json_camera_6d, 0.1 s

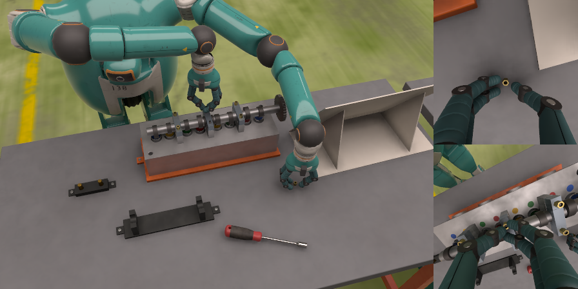R -34 -113 1135, 1 63 78, 99 9 -9, 0, tips 0 -8 144, 12 10 147, -12 3 144. L 239 117 1150, 1 62 78, 100 5 -6, 17, tips 0 18 145, 12 -16 146, -12 -16 146. Base. Camera 991, -1 -62 -78
{"right": {"position": [-0.034, -0.113, 1.135], "rotation": [0.122, -0.774, 0.621, 0.992, 0.087, -0.086], "gripper": 0.000, "thumb": [0.000, -0.008, 0.144], "index": [0.012, 0.010, 0.147], "middle": [-0.012, 0.003, 0.144]}, "left": {"position": [0.239, 0.117, 1.150], "rotation": [0.078, -0.783, 0.617, 0.997, 0.054, -0.057], "gripper": 0.017, "thumb": [0.000, 0.018, 0.145], "index": [0.012, -0.016, 0.146], "middle": [-0.012, -0.016, 0.146]}, "base": [0.000, 0.000, 0.000]}

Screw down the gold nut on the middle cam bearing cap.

{"right": {"position": [-0.036, -0.114, 1.136], "rotation": [0.559, -0.650, 0.515, 0.829, 0.431, -0.357], "gripper": 0.000, "thumb": [0.000, -0.001, 0.142], "index": [0.012, 0.002, 0.144], "middle": [-0.012, 0.002, 0.144]}, "left": {"position": [0.239, 0.117, 1.150], "rotation": [0.077, -0.783, 0.618, 0.997, 0.054, -0.056], "gripper": 0.017, "thumb": [0.000, 0.018, 0.146], "index": [0.012, -0.016, 0.147], "middle": [-0.012, -0.016, 0.146]}, "base": [0.000, 0.000, 0.000]}
